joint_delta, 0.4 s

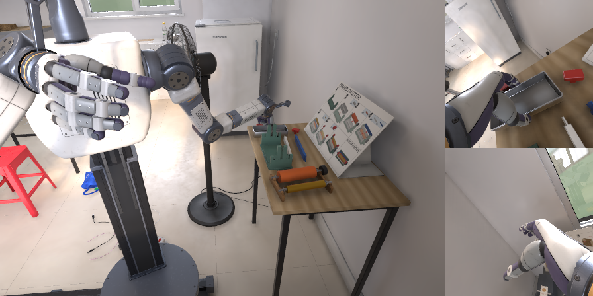R joints 70 13 -50 133 13 -90 125, 473 84 581, 42 88 -22, 91 -38 19, 96, tips 15 -12 123, 21 106 124, 4 106 125, -13 107 122, -28 104 102. L joints -24 20 105 70 -9 -66 62, -222 758 32, 5 17 -98, 92 -39 -2, 71, tips 15 -4 124, 24 -91 125, 6 -91 125, -10 -40 63, -21 -39 57. Torso joints 751. Camera 798 62 685, -78 32 -53, 40 92 -3

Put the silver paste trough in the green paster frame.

R500501500500500500500500 L476507523603531392455485t501485500i499508500m500508499r500500495l500499496
